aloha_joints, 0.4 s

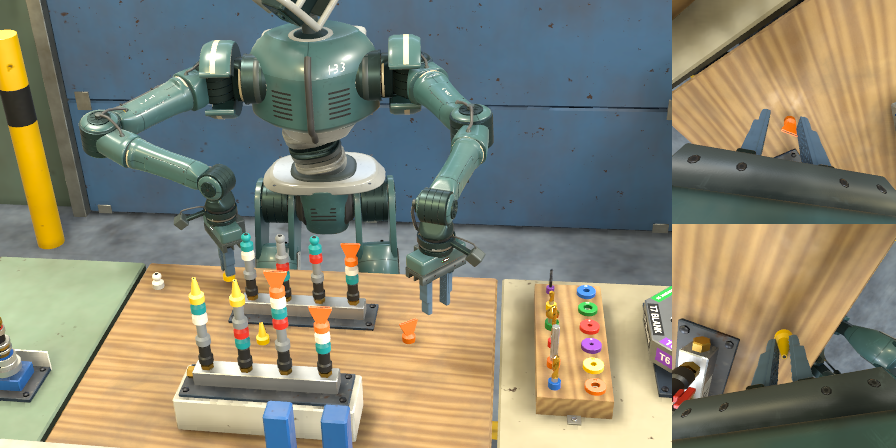R joints 85 46 -99 114 -98 80 -52, 404 -174 43, 0 0 -100, -86 -51 1, 15. L joints 90 26 -93 45 -87 87 -119, 628 266 105, 0 -1 -100, 67 -74 1, 36. Torso joints 435. Base. Camera 2140 229 1179, -86 -8 -51, -6 100 -6
[1.564, 0.451, -1.632, 0.785, -1.526, 1.516, -2.072, 0.32, 1.480, 0.809, -1.725, 1.982, -1.716, 1.401, -0.916, 0.14, 0.435, 0.000, 0.000, 0.000]

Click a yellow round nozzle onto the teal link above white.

[1.566, 0.450, -1.640, 0.783, -1.519, 1.512, -2.073, 0.32, 1.640, 0.777, -1.644, 1.949, -1.530, 1.536, -0.938, 0.11, 0.436, 0.000, 0.000, 0.000]
